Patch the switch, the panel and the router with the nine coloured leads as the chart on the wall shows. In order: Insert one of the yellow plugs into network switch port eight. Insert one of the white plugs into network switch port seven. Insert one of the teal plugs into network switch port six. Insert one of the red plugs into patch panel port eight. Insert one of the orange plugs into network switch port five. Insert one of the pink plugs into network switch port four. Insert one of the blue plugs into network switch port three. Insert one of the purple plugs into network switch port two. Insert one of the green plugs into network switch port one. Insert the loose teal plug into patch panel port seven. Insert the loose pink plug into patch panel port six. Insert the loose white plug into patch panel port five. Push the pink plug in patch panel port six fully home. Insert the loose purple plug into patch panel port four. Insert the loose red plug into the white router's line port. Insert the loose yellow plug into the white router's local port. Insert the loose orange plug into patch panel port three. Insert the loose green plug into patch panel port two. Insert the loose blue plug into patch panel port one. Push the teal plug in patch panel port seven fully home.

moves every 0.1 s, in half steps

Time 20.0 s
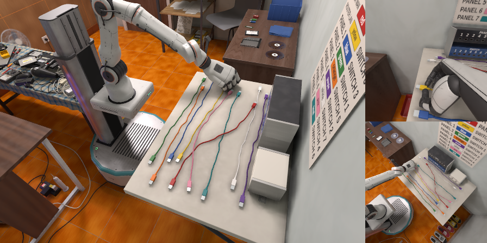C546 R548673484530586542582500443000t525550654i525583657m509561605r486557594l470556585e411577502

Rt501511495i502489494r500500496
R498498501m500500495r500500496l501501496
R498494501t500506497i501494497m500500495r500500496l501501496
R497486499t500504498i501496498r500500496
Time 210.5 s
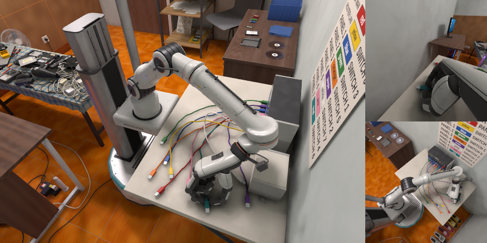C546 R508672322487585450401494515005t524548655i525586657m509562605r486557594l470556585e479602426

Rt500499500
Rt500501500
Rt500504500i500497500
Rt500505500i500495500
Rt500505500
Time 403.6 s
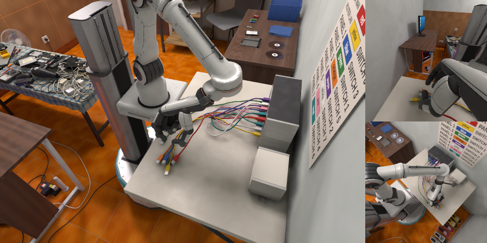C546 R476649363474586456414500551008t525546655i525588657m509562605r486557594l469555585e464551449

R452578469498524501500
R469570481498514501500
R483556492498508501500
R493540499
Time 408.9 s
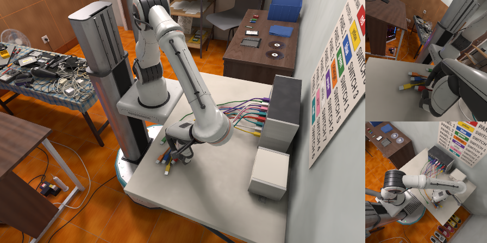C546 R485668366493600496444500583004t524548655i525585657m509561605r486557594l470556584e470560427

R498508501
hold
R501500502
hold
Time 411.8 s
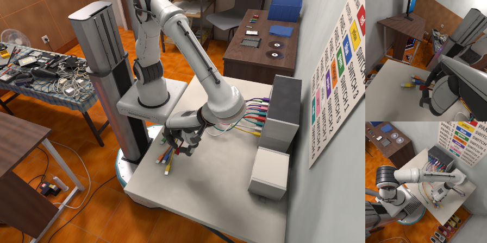C546 R486656365490599488420499560000t524551654i526581656m509564589r486560580l469560573e470556436

R507486501494464505500
R509486500492464506500
R511486499491464504500
R511486499493464503500
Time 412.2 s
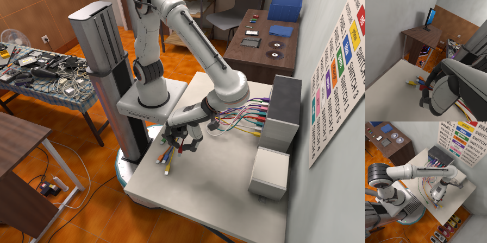C546 R488654364491598480406499535000t524551654i526581656m509564589r486560580l469560573e468553444

R511488499493464503500
R510490498492464502500
R510490498491464500500
R513490499491466500500
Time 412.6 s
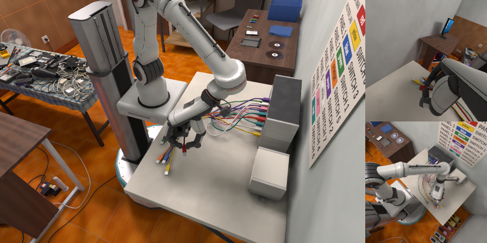C546 R491652363497596473400499508000t524551654i526581656m509564589r486560580l469560573e463550452

R513492499491466500500
R512492497491464500500
R514494496491464500500
R516496497491464500500
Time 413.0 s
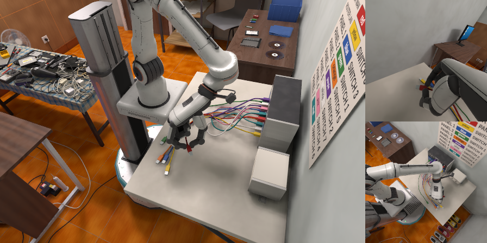C546 R494650362505594467402498480000t524551654i526581656m509564589r486560580l469560573e457548460

R516498497490464498500
R517500494491464495500
R519500493491464495500
R521502492491464495500
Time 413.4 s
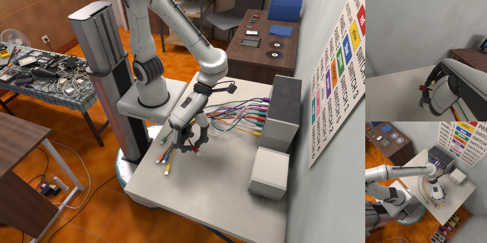C546 R499650360516592464411498454000t524551654i526581656m509564589r486560580l469560573e450548467

R523506492493464494500
R528512489493464494500
R533516485493464494500
R542526480493464494500
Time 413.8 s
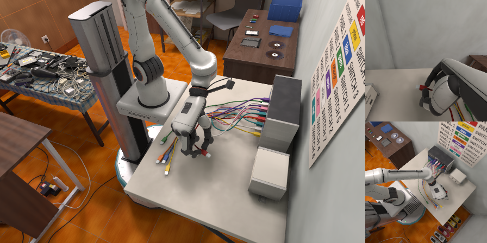C546 R507653357530589466427498431000t524551654i526581656m509564589r486560580l469560573e447548470

R553536477492466493500
R567544473495472494500
R574544470497478495500
R570532469497486495500
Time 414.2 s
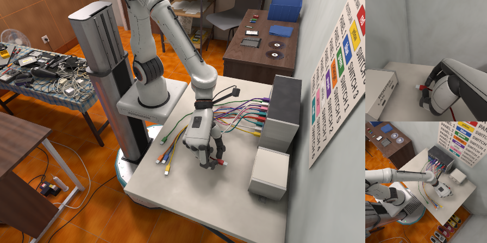C546 R521662352540587471444497417000t525551654i526581656m509564589r486560580l469560573e455548462

R561520474498492496500
R548508480
R533504485
R516500492497500499500
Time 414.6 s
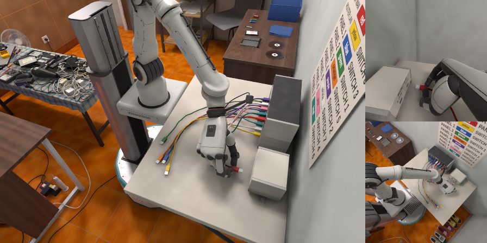C546 R532665348542586472447498415000t525551654i526581656m509564589r486560580l469560573e462550454

hold
R498498501499500498500
hold
R499498498
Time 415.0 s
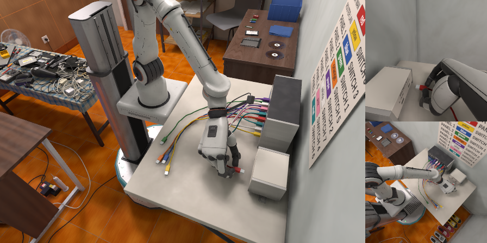C546 R533665347542586471447497415000t525551654i526581656m509564589r486560580l469560573e463550454

R506498495
R515498491501498497500
R520498491
R517498490502498499500
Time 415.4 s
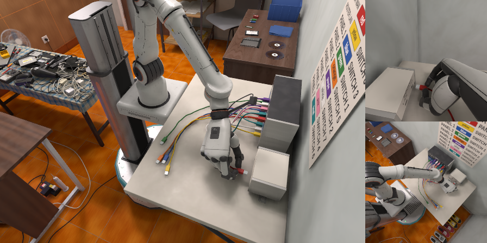C546 R536665346543586472448498415000t525551654i526581656m509564589r486560580l469560573e464550452

R513498494
R507498497
hold
hold
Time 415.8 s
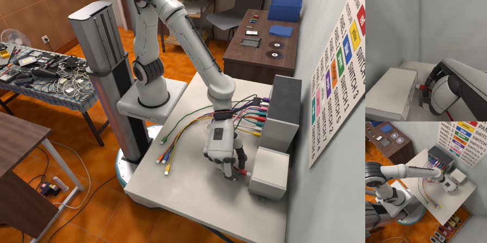C546 R538665345544586473449499414000t525551654i526581656m509564589r486560580l469560573e465551451

hold
R497498499499490498500
R495498498499482498500
R496498500500486500500
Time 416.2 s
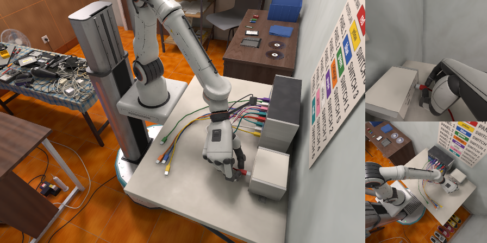C546 R537665345546585476455499410000t525551654i526581656m509564589r486560580l469560573e464550452

R500498500
hold
hold
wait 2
R501498502498500501500
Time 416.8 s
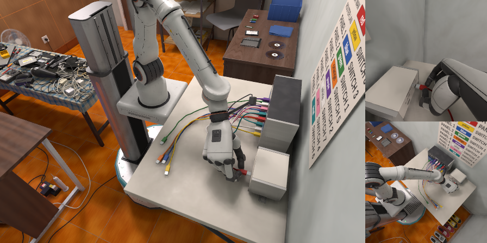C546 R538665345546586477456499410000t525551654i526581656m509564589r486560580l469560573e463550452

R504498503
R505500502
R504500500
R504498498
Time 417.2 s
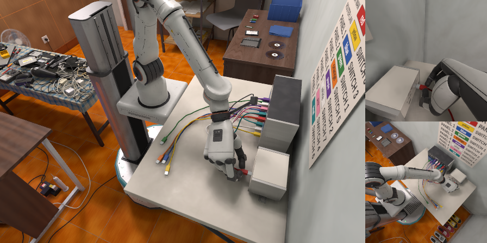C546 R539665345546586476456498410000t525551654i526581656m509564589r486560580l469560573e464550451

R504498498
R504498498
R505498497
R508498498
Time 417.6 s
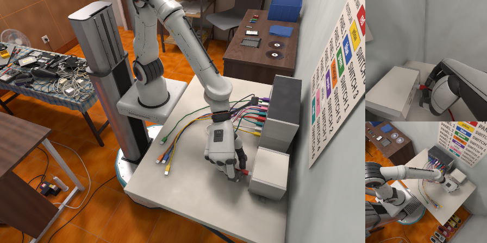C546 R539665344546586476456498410000t525551654i526581656m509564589r486560580l469560573e465550451

R508500498
R508500498
R508500498
hold
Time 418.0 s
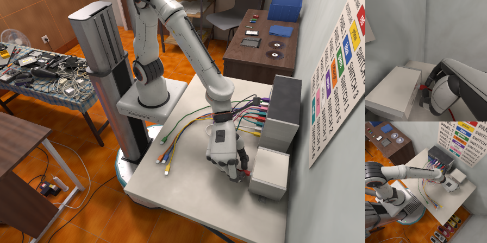C546 R541665344546586476456498410000t525551654i526581656m509564589r486560580l469560573e465551450

hold
Rt500510495i502491496r500501499
R498498501498500501500t500503499i501497499
R493500503498504501500t500499500i500501500r500499500
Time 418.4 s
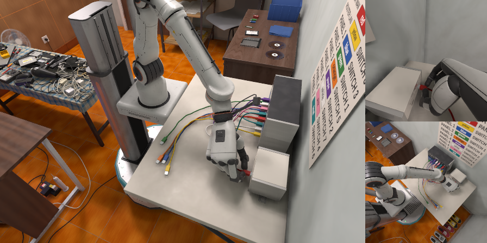C546 R540665344546585475456497410001t525551655i526581656m509564589r486560580l469560573e465551451

R487502506500510500500t500498500r500499500
R484502508502512499500i500502500
R485502505500510500500t500499500i500502500
R490502502500506500500t500499500
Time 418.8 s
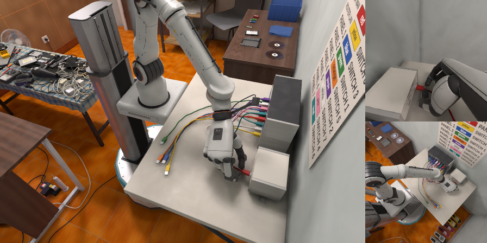C546 R537665345544585472449498414004t525549655i526584656m509564589r486559580l469560573e465551451

R496500502
hold
hold
Rt500504500i500498501m500497517r500498514l501496512
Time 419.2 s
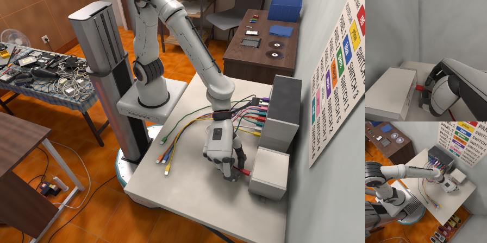C546 R537665345544585472449498414005t525548655i526584656m509564589r486559580l469559573e465551451

Rt500506500i500496501
Rt500501500
Ri500495500
Ri501494500
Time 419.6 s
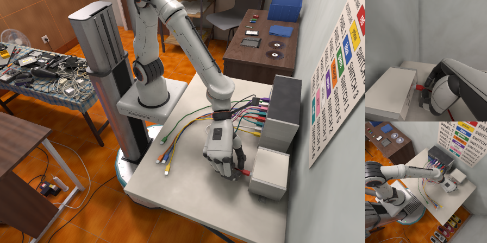C546 R537665345544585472449498414000t525549655i526579657m509561606r486557594l469556585e465551451

hold
Rt500502499i500499499m499501500
Rt500508497i500496496m500501497r500500497l501500498
Rt501513494i501491493m500499495r500500496l501501496
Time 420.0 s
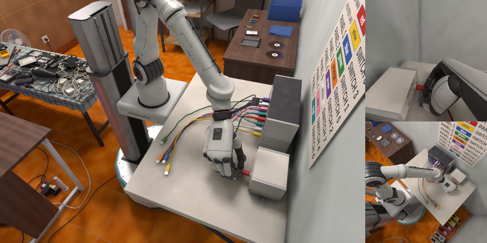C546 R537665345544585472449498414000t524551654i527575655m509562604r486557592l470556584e465551451

R502498499t502518492i503486492m500500495r500500496
R505498497m500500495r500500496l501501496
R509498496m500500495r500500496l501501497
R513496494i503486492m500500496r500501496l501501497
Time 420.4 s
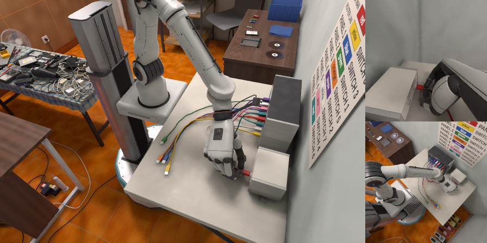C546 R538665345543586472449498414000t523552655i526576656m509562598r486557587l470557579e466551451

R514496493i503485492m500500496r500501496l500501497
R516496492t503517492m500500496r500501496l500500497
R520498491m500500496r500501496l500501497
R520498491t503518491m500500496r500501496l500501497
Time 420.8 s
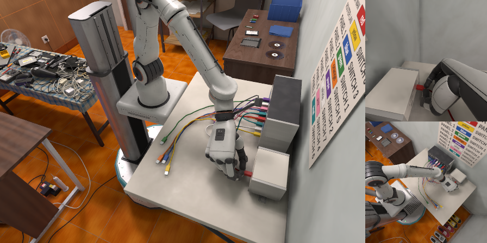C546 R539665344543586472448498414000t523552655i526576656m509562593r486559582l470558575e467551450

R519498493500498500500
Rt504518491m500501497r499502498l500501498
hold
hold
R515498495m500501500
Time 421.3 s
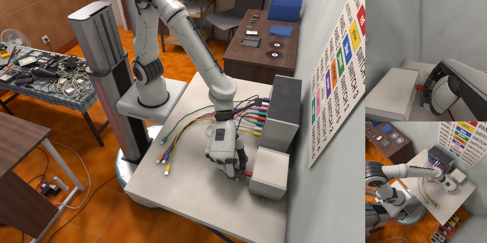C546 R539665344544586472449498414000t523552655i526576656m509563589r486560580l469560572e467551450

R510498498t503511494i502492494m500500503r500499502l501499502
R506498499t502501498i500504498m500499506r500498505l501497507
R504496503t502494500i499511500m499499513r500497511l502496509
R499490507t501492501i498512501m499499508l501498509
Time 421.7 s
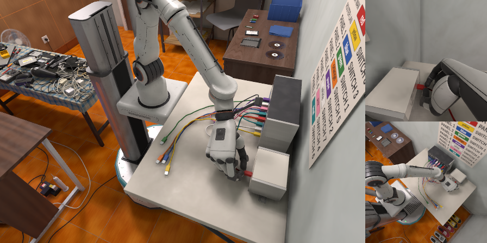C546 R540665345544585472449498414001t525550654i526583655m509562599r486557588l470556580e466551451

R494482510t500493501i498511502r500499506l500499505
R485468511i499504501m500500503r500500503
R479452512i500499500r500500503l500500502
R467434515500502500500m500500503
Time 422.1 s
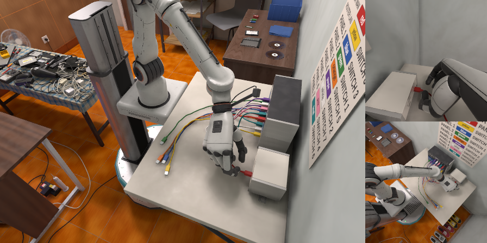C546 R536656347544585472449498414009t524545654i525589657m509561603r486557593l469555584e461549456

R454426519500508500500m500500503
R430440524500528500500t500501500
R410464525502548499500
R406484522502558499500
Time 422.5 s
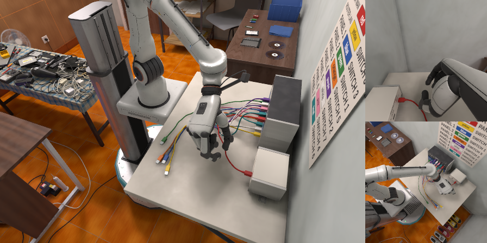C546 R519645352536585462429499430008t524546655i525588657m509561605r486557594l470556585e451548466

R407496519503560501500
R409504518501562502500
R409508518501564502500
R409512518501564502500
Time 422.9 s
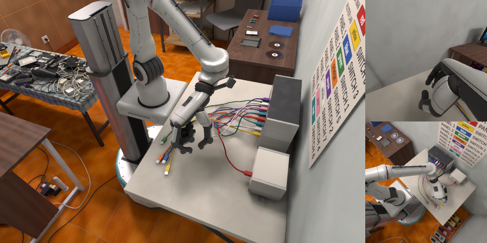C546 R498646355516585450405500469008t524546655i525588657m509561605r486557594l470556585e451548466

R411516518500562500500
R413534517502562499500
R420552513503556501500
R443566509502540504500
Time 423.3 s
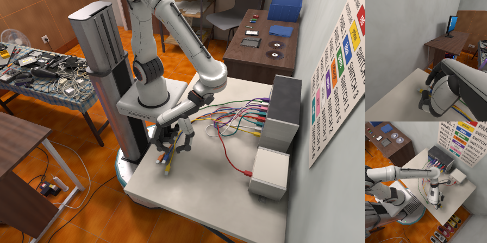C546 R479654359495586448401501511008t524546655i525588657m509561605r486557594l470556585e456548459

R468570506499524503500
R482562504501514502500
R492546502
R496522502
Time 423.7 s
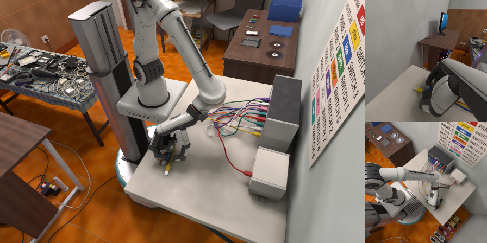C546 R476666359490585449402500519008t524546655i525588657m509561605r486557594l470556585e463550451

R499506503500500500500
hold
R500498500
hold
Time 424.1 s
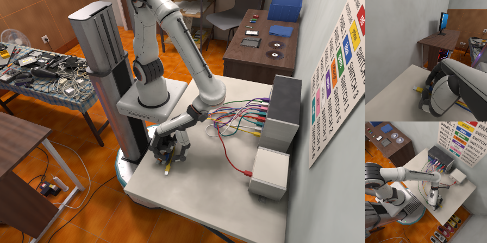C546 R476666359490585449402500519008t524546655i525588657m509561605r486557594l470556585e463550451

hold
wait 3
R499502498i500499500
R497504495t501506498i501494498m500501498r500500497l501500497
R497506493t500501499i500498499m500501500r500500499l501500499
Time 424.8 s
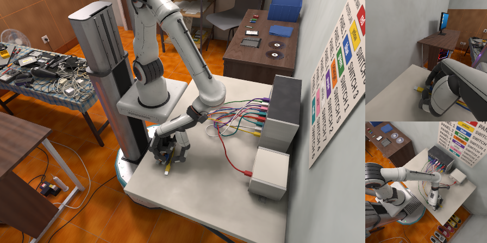C546 R475667358490585449402500519004t525549654i525585656m509562604r486557593l470556584e464550450

R497508495500502500500t501507497i501493497m500500498r500500497l500500498
R497510495t500499501i500501501m500500502r500500502l500500501
R499508494t500502500i500497500m500500499r500501500l500500499
R499508494t499497502i499503502m500500502r500500502l500500502
